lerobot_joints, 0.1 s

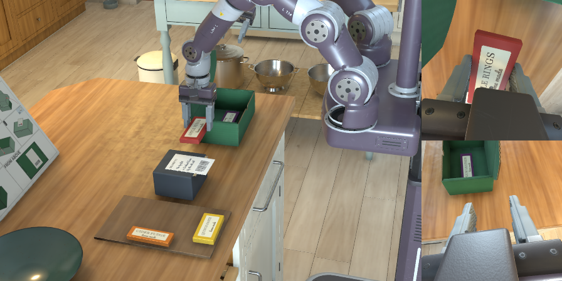R joints 34 52 10 62 -132 -89 33, 521 -299 198, 11 82 -56, 98 1 20, 50. L joints -5 31 14 96 -5 38 -79, 483 162 118, 3 5 -100, -100 -4 -3, 56. Torso joints 794. Base. Camera -78 1601 983, 30 -81 -51, -95 -31 -5
{"right_j1.pos": 34.0, "right_j2.pos": 51.8, "right_j3.pos": 10.2, "right_j4.pos": 62.5, "right_j5.pos": -131.9, "right_j6.pos": -89.4, "right_j7.pos": 33.5, "right_grip.pos": 53, "left_j1.pos": -5.1, "left_j2.pos": 31.0, "left_j3.pos": 14.0, "left_j4.pos": 96.0, "left_j5.pos": -4.8, "left_j6.pos": 37.5, "left_j7.pos": -78.8, "left_grip.pos": 59, "t1.pos": 793.7, "forward.pos": 0.0, "left.pos": 0.0, "turn_left.pos": 0.0}

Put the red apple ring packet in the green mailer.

{"right_j1.pos": 34.0, "right_j2.pos": 51.9, "right_j3.pos": 10.2, "right_j4.pos": 62.4, "right_j5.pos": -131.9, "right_j6.pos": -89.4, "right_j7.pos": 33.5, "right_grip.pos": 53, "left_j1.pos": -14.2, "left_j2.pos": 30.7, "left_j3.pos": 14.5, "left_j4.pos": 96.4, "left_j5.pos": -3.9, "left_j6.pos": 38.4, "left_j7.pos": -70.5, "left_grip.pos": 56, "t1.pos": 793.7, "forward.pos": 0.0, "left.pos": 0.0, "turn_left.pos": 0.0}
